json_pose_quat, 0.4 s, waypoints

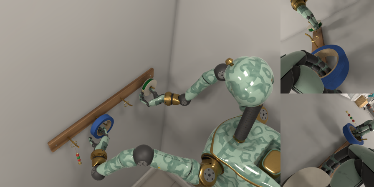R 533 22 1160, 100 -5 1, 5 97 -23, 28, tips 13 2 104, 18 42 103, 6 43 101. L 531 320 1133, 95 -8 -29, 0 97 -25, 34, tips 13 -16 105, 18 -62 105, 4 -63 105. Camera -82 675 2167, 46 -48 -75, -72 -70 0
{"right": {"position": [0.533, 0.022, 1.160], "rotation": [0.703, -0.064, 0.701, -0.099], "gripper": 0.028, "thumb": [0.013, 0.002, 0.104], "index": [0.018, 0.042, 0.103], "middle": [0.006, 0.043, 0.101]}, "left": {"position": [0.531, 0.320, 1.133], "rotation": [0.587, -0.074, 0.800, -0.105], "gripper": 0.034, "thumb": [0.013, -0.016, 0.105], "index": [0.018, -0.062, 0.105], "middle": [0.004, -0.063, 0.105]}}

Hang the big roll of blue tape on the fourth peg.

{"right": {"position": [0.532, 0.022, 1.161], "gripper": 0.013, "thumb": [0.013, 0.018, 0.104], "index": [0.017, 0.035, 0.100], "middle": [0.004, 0.036, 0.096]}, "left": {"gripper": 0.032, "thumb": [0.013, -0.019, 0.105], "index": [0.018, -0.060, 0.105], "middle": [0.004, -0.061, 0.105]}}
